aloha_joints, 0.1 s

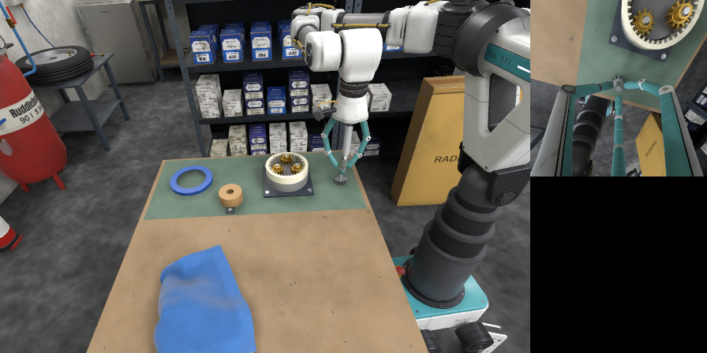R joints 90 45 -81 132 -91 96 15, 335 -100 876, 1 0 -100, -32 -95 0, 25, tips 0 -19 200, 17 9 199, -17 10 199. Torso joints 271. Base. Camera 579 491 1374, -5 -76 -65, -99 12 -6
[1.566, 0.784, -1.418, 2.309, -1.590, 1.681, 0.268, 0.15, 0.000, -0.019, 0.200, 0.017, 0.009, 0.199, -0.017, 0.010, 0.199, 0.271, 0.000, 0.000, 0.000]

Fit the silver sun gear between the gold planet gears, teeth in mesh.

[1.539, 0.787, -1.435, 2.302, -1.619, 1.666, 0.256, 0.14, 0.000, -0.019, 0.200, 0.017, 0.010, 0.200, -0.017, 0.010, 0.200, 0.271, 0.000, 0.000, 0.000]
